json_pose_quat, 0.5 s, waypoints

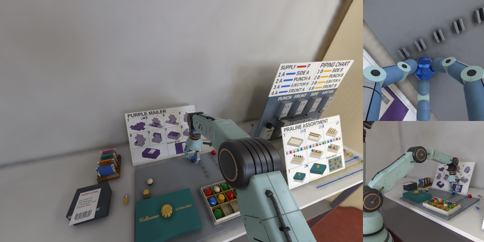R 602 141 899, 0 0 -100, -77 64 0, 23, tips 0 -19 147, 18 10 147, -17 10 147. Base. Camera 68 210 1460, 86 0 -51, 0 -100 0
{"arm": {"position": [0.602, 0.141, 0.899], "rotation": [0.002, 0.426, -0.905, 0.000], "gripper": 0.023, "thumb": [0.000, -0.019, 0.147], "index": [0.018, 0.010, 0.147], "middle": [-0.017, 0.010, 0.147]}, "base": [0.000, 0.000, 0.000]}

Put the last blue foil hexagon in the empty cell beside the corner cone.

{"arm": {"position": [0.579, 0.131, 0.933], "rotation": [0.005, 0.399, -0.917, -0.001], "gripper": 0.007, "thumb": [0.000, -0.014, 0.145], "index": [0.012, 0.007, 0.144], "middle": [-0.012, 0.007, 0.145]}}
